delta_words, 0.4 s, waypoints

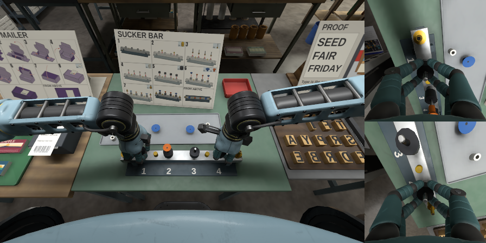R 132 476 186, 0 100 0, 28 0 96, 5, tips 19 -10 130, 19 11 130, -19 13 131, -19 -13 130. L -138 476 186, 0 100 0, 18 0 98, 6, tips 19 11 130, 19 -11 130, -19 -12 130, -19 12 130. Base. Head 0 57. Camera 561, 0 84 54, 100 0 0

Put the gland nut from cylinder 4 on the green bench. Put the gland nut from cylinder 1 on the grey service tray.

R right 1 up 2 near 1 ccw 64 close 5t499503499i501493497m501492497r501507497 L up 2 ccw 64 close 6t499496498i501507497m501508497r501491496 B500500500 E499500
